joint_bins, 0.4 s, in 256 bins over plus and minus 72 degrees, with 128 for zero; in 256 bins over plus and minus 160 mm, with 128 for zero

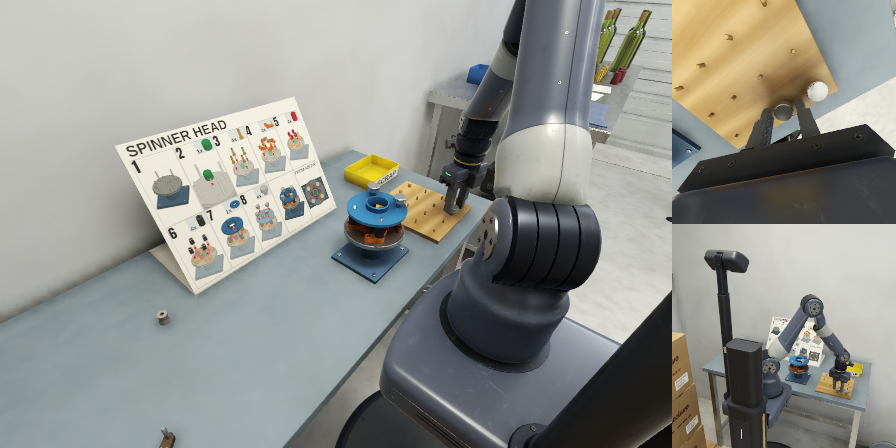R joints 58 41 101 0 39 -41, 272 -342 839, 0 0 -100, -31 -95 0, 34. Torso joints 492. Base. Camera 43 424 1314, 51 -62 -60, -76 -65 3

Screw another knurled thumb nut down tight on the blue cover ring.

128 128 128 128 128 128 1 128 128 128 128
